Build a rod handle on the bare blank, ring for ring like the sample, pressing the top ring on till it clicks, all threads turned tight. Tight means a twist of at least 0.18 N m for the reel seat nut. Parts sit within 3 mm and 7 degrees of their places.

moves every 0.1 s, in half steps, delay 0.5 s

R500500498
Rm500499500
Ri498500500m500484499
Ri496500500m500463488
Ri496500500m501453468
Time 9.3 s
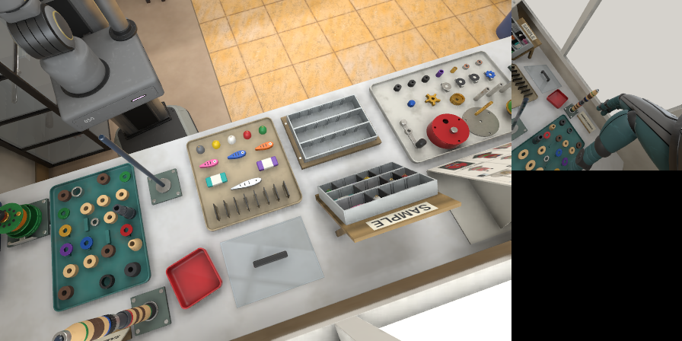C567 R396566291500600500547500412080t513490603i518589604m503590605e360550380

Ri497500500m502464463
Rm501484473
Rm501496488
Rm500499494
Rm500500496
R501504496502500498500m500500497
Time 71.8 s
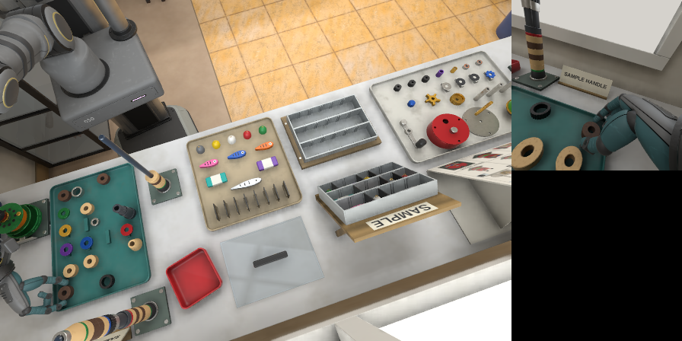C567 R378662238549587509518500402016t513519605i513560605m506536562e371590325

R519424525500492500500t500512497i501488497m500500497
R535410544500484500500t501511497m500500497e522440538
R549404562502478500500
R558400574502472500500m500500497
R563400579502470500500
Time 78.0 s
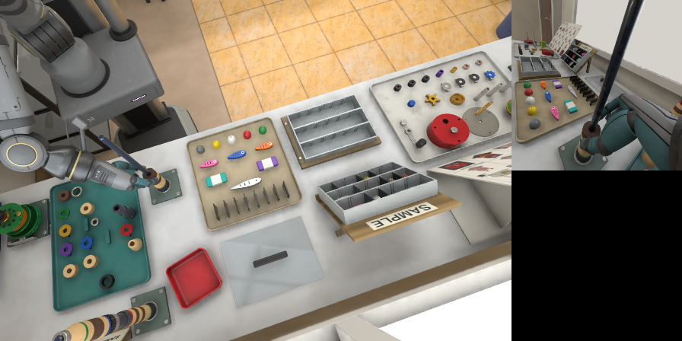C567 R427642302532586539577500436021t512516605i512563605m506537554e380557362

R425498421500510500500
R407504402500514500500
R397510394500518500500
R393514391500520500500e499546425
R391520391500520500500
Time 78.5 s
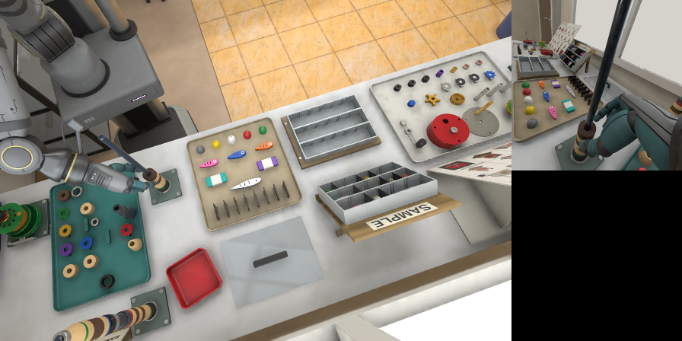C567 R425641300533586538576500435024t512514605i512565605m506536561e380558361

R391526393498520500500
R391534393498520500500
R393540395498520500500
R396546396500520500500
R398550398500520500500e453588426
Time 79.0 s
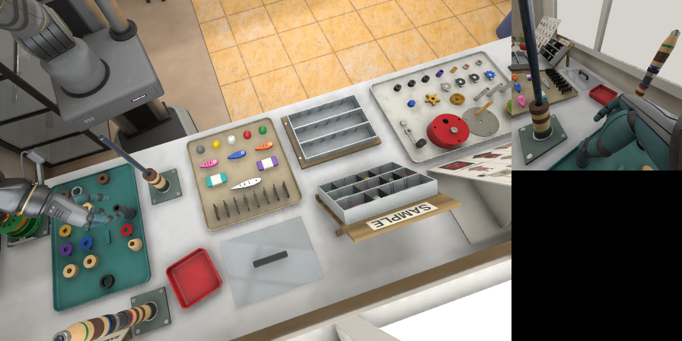C567 R407642281536586535569500428024t512514605i512565605m506536562e380563350

R406550405500520500500
R421542420498516500500
R442532442498512500500
R464518464
hold
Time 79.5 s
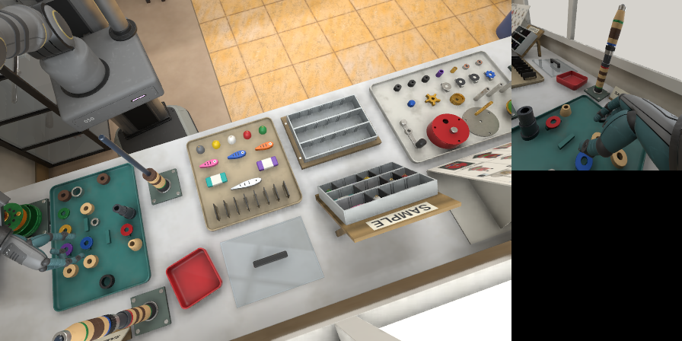C567 R387649260540586530559500420024t512514605i512565605m506536562e375576334

hold
R500500498500502500500
hold
hold
R505504503
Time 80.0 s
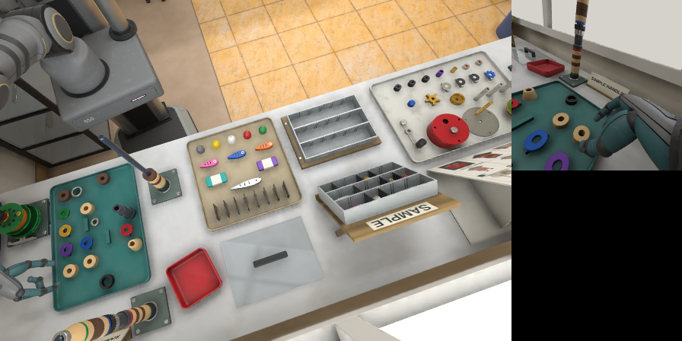C567 R374656247543587526552500415024t512514605i512565605m506536562e366590324

R511510506
R520520510
R525526513
R521530512
R512528508t500504500i500497500
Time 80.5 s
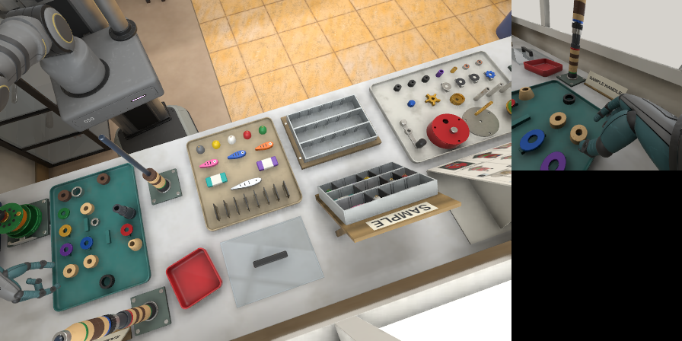C567 R374656247543587526551500414024t512514605i512565605m506536562e366591324

R505520503t500507500i500495500
R502514502i500495500
Rt500506499i500495500
R500500500t500506500i500495500
R500484500t500502500i500498500
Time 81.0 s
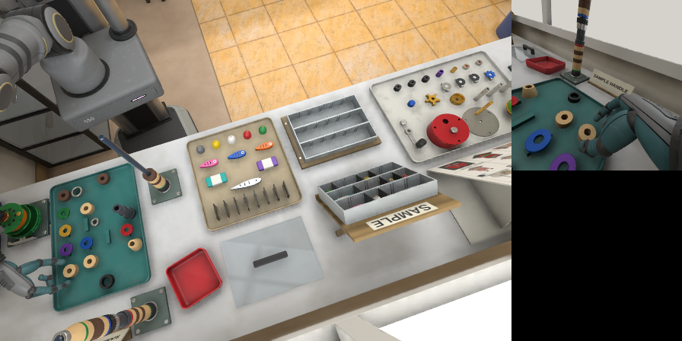C567 R377661249543587526551500414024t512514605i512565605m506536562e368591324

R502464502t500505499i501495499
R513434514500496500500t501509497i502490497m500500498
R528410529500494500500t501511497i502489497m500500497e525440534
R546394548500490500500e536424550
R557390562500486500500t501512497i501489498m500500497
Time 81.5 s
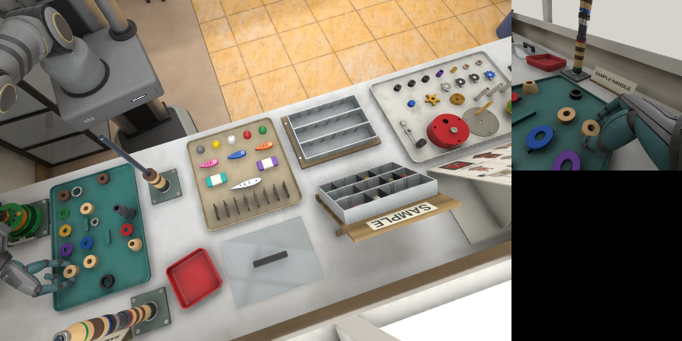C567 R378663249543587526551500414014t512521605i512560606m506536562e368591324

R565388569500484500500
R565390571500484500500m500500497
R567390572502484500500
R567390572502484500500
R569390572502484500500m500500498
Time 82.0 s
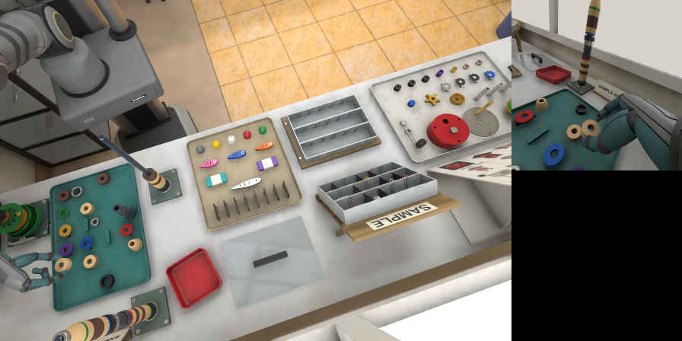C567 R382649253542587527554500416013t512521604i513558605m506537559e371583328

R567390572502484500500
R567390572500484500500
R567390572500484498500m500501498e494456575
R567390572500484498500
R567392572502484498500
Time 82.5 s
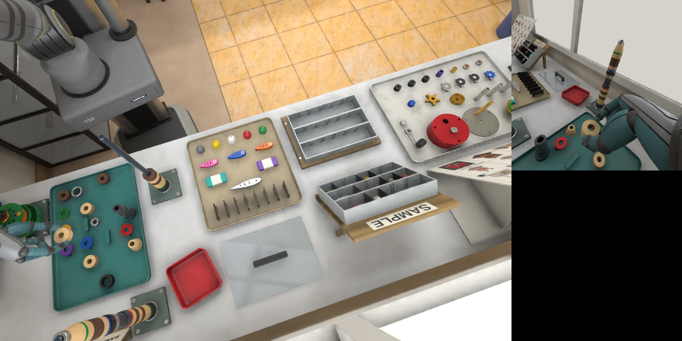C567 R395628267539587531562500422013t513522604i513559605m506537556e376568343

R570396574502482500500
R570404574502482500500
R572424577
R572448577
R563474569
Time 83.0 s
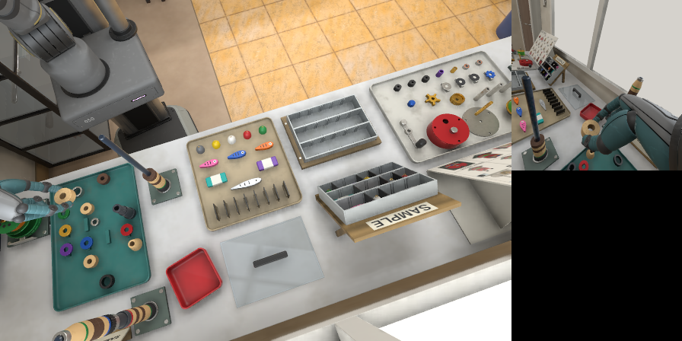C567 R408607281536587535570499429013t513522604i513559605m506538553e375558358

R550492555
R531500535
hold
hold
hold
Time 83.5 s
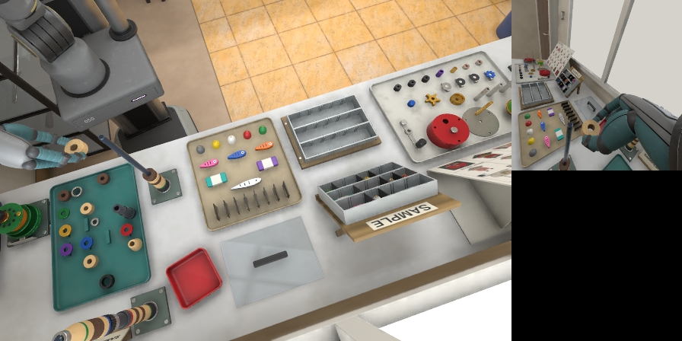C567 R421591296532587538576500435013t513522604i513559605m506538553e370553369

hold
R500506498
R497512496
R497520496
R498524498
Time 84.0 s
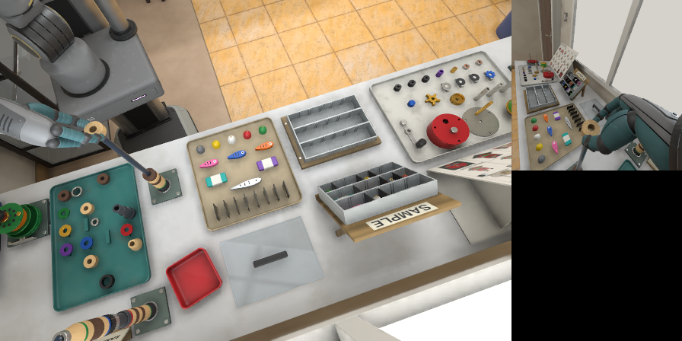C567 R427591302533587538576500435013t513522604i513559605m506538553e366551374

R500528498
R500534498
R500556498
R500580498
R500608498
R500624498
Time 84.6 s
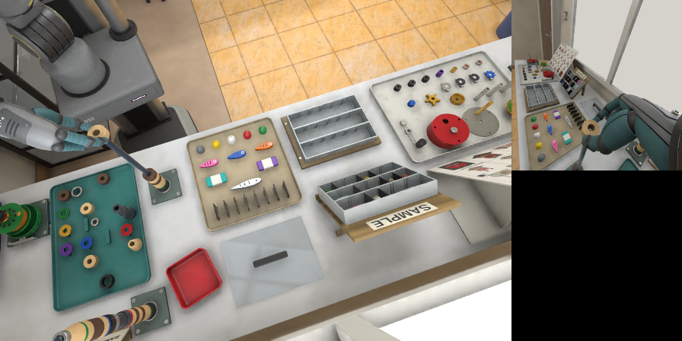C567 R426594302533586538576500435013t513522604i513559605m506538553e366551374

R500636500
R500638500
R500632498e550520466
R500620498e552524463
R498594498
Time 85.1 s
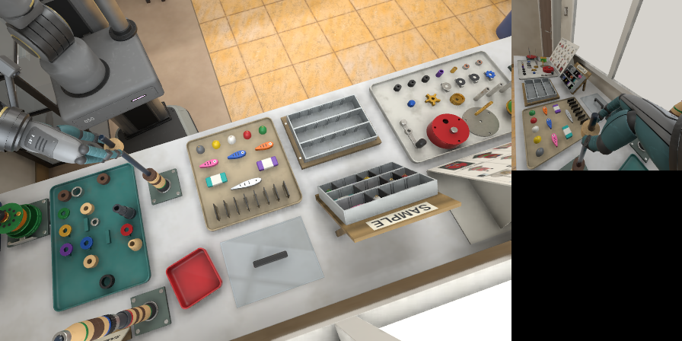C567 R426607302533586538576500436013t513522604i513558605m506538553e368551372

R498568498t502511497
R500540498
Rt501508498i501492498
R500508500t500503500i500497500
R500500500t499500500i500501500
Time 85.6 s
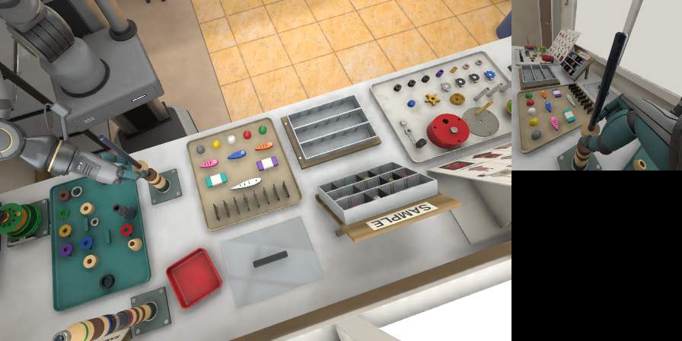C567 R427632302533586539577500436014t512521604i513558605m506538553e376555366

Rt499499500i500502500
Rt499498500i500502500
Rt500498500i500502500
Rt500495500i500504500m500500501
Rm500499505
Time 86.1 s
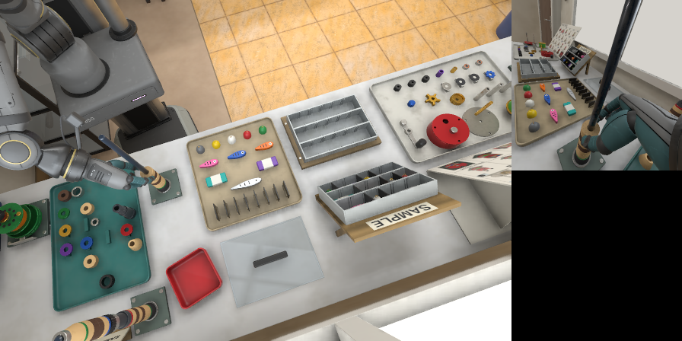C567 R427639302533586538576500435015t513521605i512559606m506538553e380557363

hold
Rm500500505
R497500496t500498500i500501500m499500505
R489498488
R482496471m500500503
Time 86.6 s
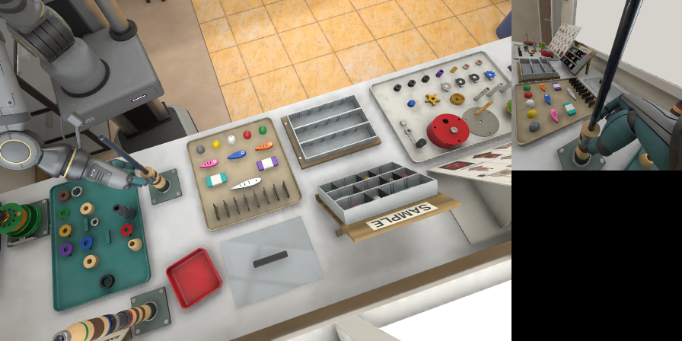C567 R427639302533586538576500435021t512517605i512563606m506538553e380557363

R481500445500494500500
R486510417500486500500m500500501
R499526392500478500500
R505542381500470500500
R489554384500464500500
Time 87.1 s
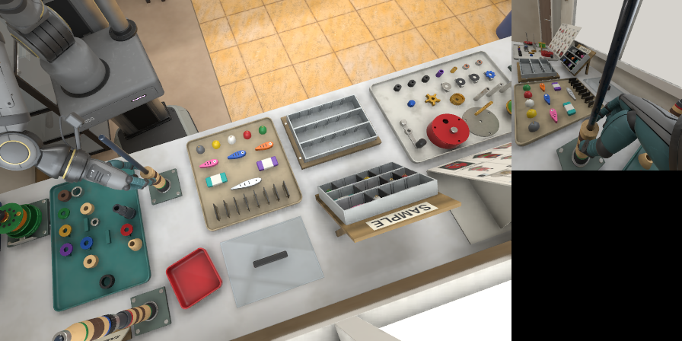C567 R426639301533586538576500436024t512514605i512565606m505537561e380557363

R461560396500462500500
R426558417500462500500
R406552439500466498500
R411542461500472498500
R430530475500480498500
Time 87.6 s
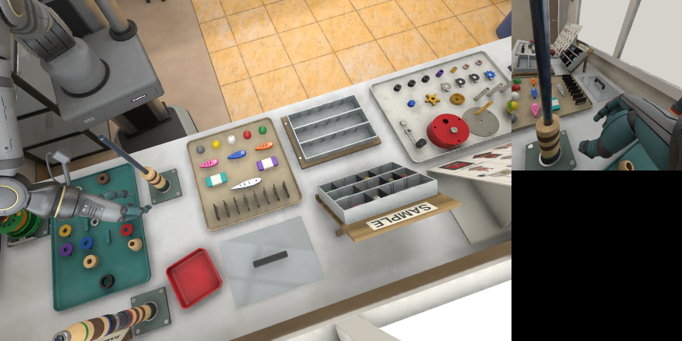C567 R425642284527587542583500445025t512513605i512565606m505537562e386567349

R456516486e481534477
R478508492
R491502498498498500500
hold
hold
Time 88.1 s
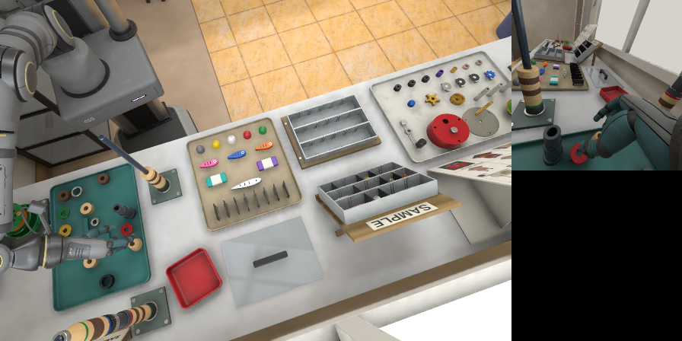C567 R411653270517586547594500466025t512513605i512565606m505537562e381588329

hold
hold
hold
hold
R500498500
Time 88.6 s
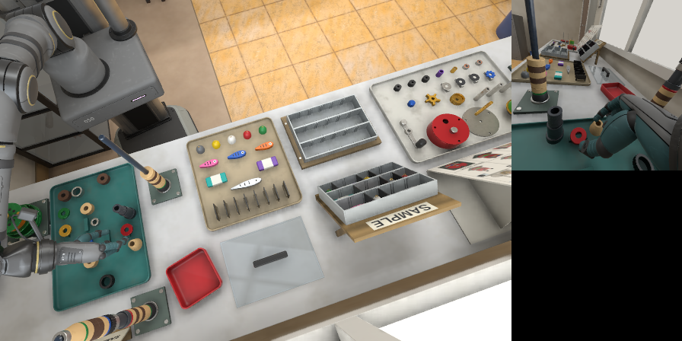C567 R407654269516587547595500469025t512513605i512565606m505537562e379592326

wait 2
R501506506
R505516513
R506528521
R509538525
R506540521
R505536513t500503500i500496500
R501524506t500505500i500494500
R500514502t500505500i500494500
Rt500505500i500494500
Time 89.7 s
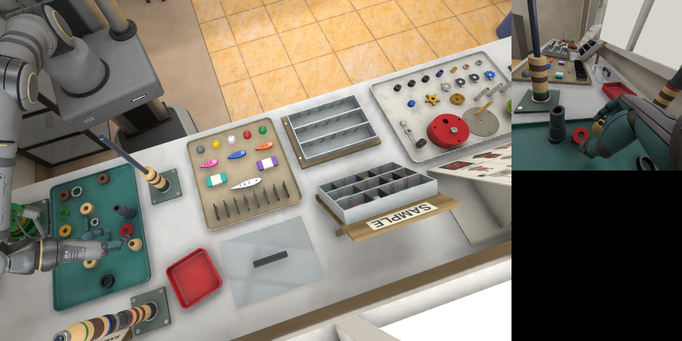C567 R407656270516587547595500469025t512513605i512565606m505537562e380591327

Rt500505500i500493500
Rt500502500i500495500
R500498500t501504499i501495498
R500484500t501508498i501491497m500500498
R500464502t501512497i502489496m500500497
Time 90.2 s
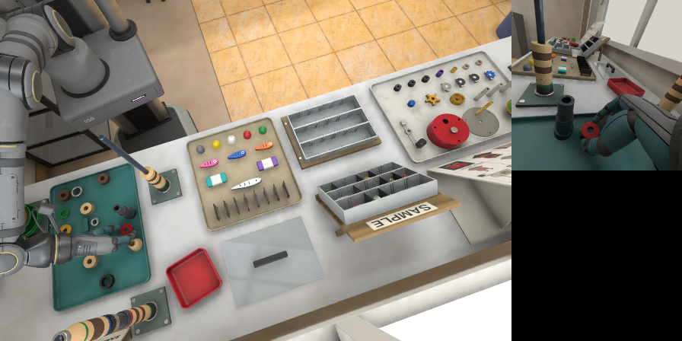C567 R408662273516587547595500469018t512517605i513560606m505537562e381592327

R504432507500504500500i501490497
R509402516500510500500t501512497i502489497m500500497
R516378527500516500500e513414557
R521366535502520500500m500500497
R522362540502522500500
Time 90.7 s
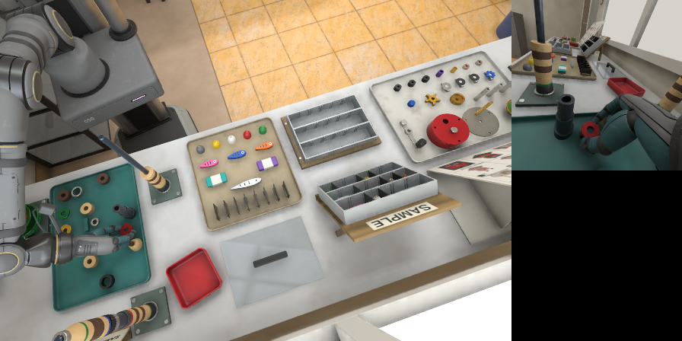C567 R408662273516587547595500469015t513518605i513556605m505537562e381591327

R525360542502522500500
R525360544500522500500t501511498i501489497m500500498
R525360544500522500500
R525360544500524500500
R523360544502524500500m500501498
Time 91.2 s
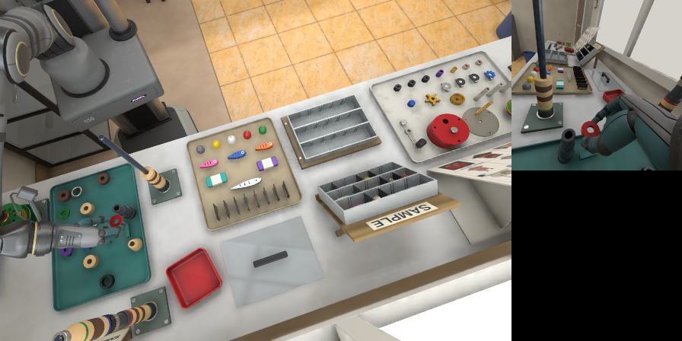C567 R410644276519587546593500463014t513519604i514556605m505537557e382579335

R525362544502526500500e468446586
R528368548502526500500e462454585
R536394560500522498500
R543422571
R542458569
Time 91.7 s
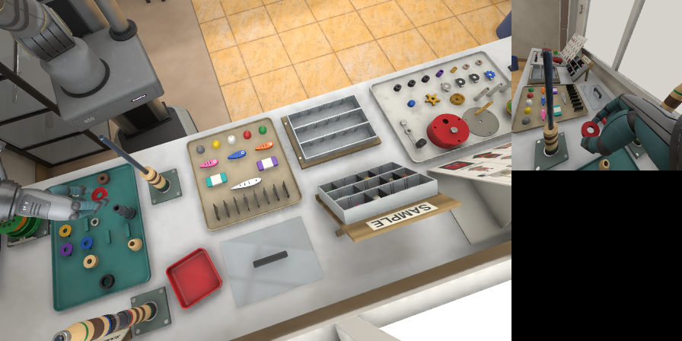C567 R416618284525587543586500449014t513519604i513556605m505537555e380562352

R536482558502502500500
R523498536
hold
hold
hold
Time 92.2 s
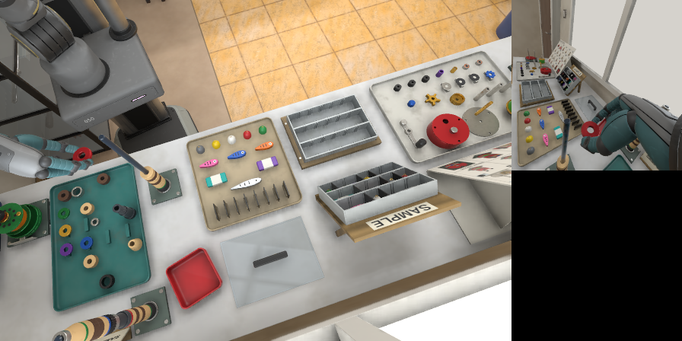C567 R423593296532587538577500436015t513519604i513556605m505538553e370552371

hold
R502506498
R502512498
R501520496
R501524496
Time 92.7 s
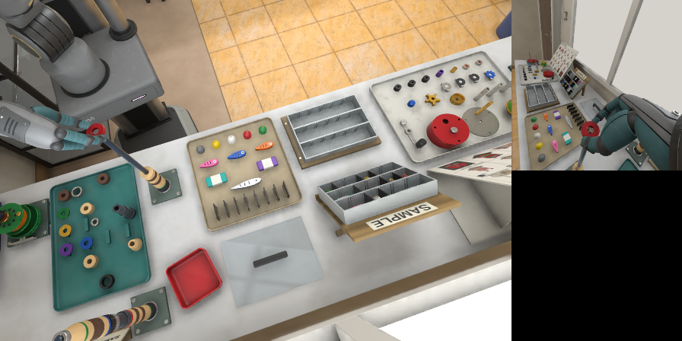C567 R427592302532586538576500435015t513519604i513556605m505538553e367551374

R500534498
R500550498
R500580498
R500610498
R500632500
R500644500
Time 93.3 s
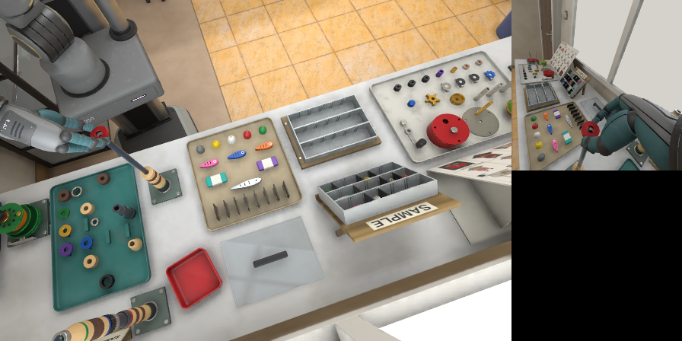C567 R427595302532586538576500435015t513519604i513556605m505538553e367551373

R498646498
R498638498e554524463
R498610498
R498578500
R498544498
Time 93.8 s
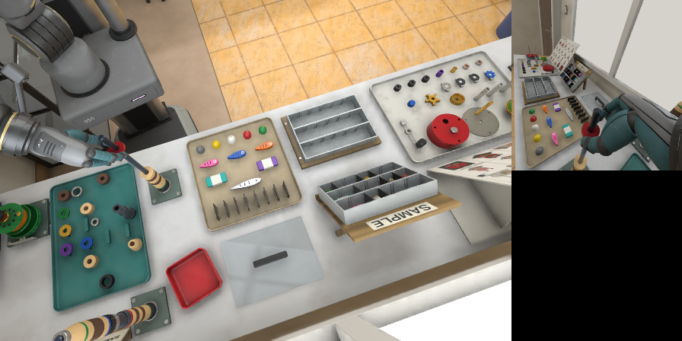C567 R427610302532586539577500436015t513519604i513556605m505538553e370552371

R500524498t502509498i501492498
R500508498t500503500i500497500
Rt500499500i500501500
Rt499499500i500501500
Rt499498500i500502500
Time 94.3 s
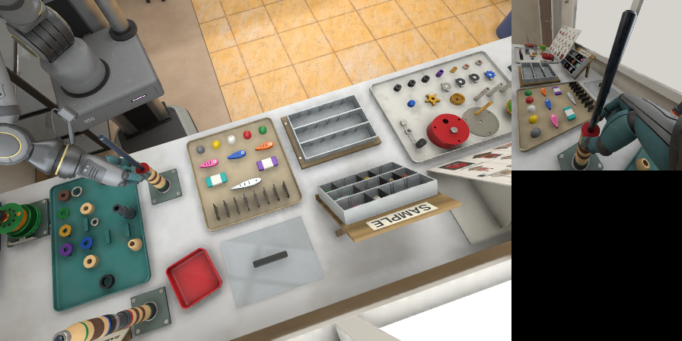C567 R427636302532586539577500436015t512519604i513556605m505538553e380556364

Rt500498500i500502500
Rt500496500i500505500m500500501
Rt500497500i500505500m500499505
Rt500499500m500500505
R498498498m500500505
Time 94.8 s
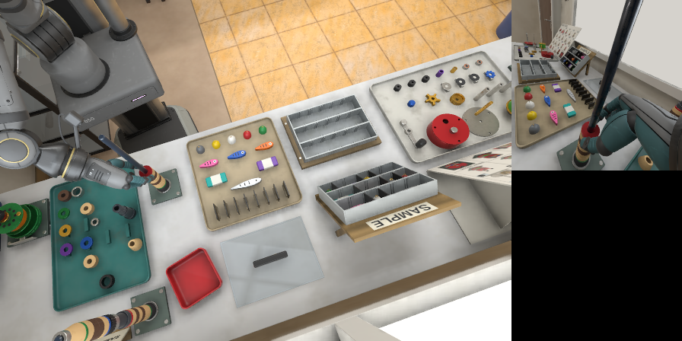C567 R427637302532586539577500436017t513518605i513557605m505538553e380557364

R487496488m500500505
R473490477500502500500t501504500i500497500m500499504
R442478465498510500500t501505500
R413466460500518500500t501508499i501493499m500500499
R397472455500526500500t500501500i500499500m500500501
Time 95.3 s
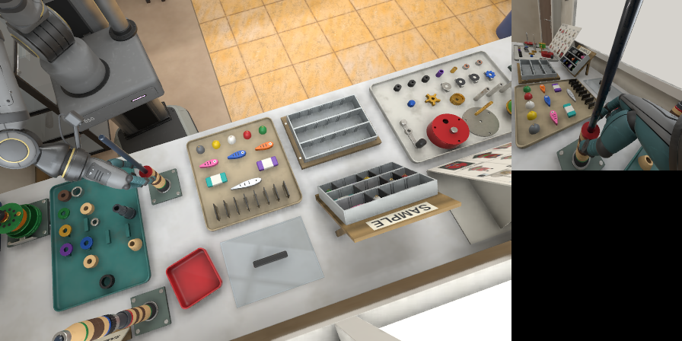C567 R427637302532586539577500436023t512514605i513563605m505537557e380557364

R399490453500530500500m500500501
R417526439500530500500
R437554427500530500500e528532446
R457564429500524500500
R472556442500518500500
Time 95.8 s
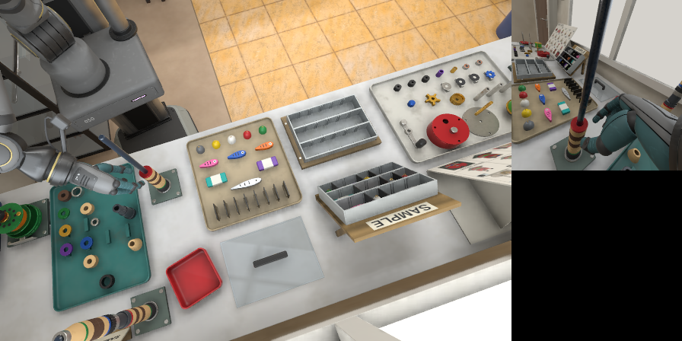C567 R420635298534587537574500433016t513519605i513560605m505536562e378556363

R485536464498512500500
hold
hold
hold
hold
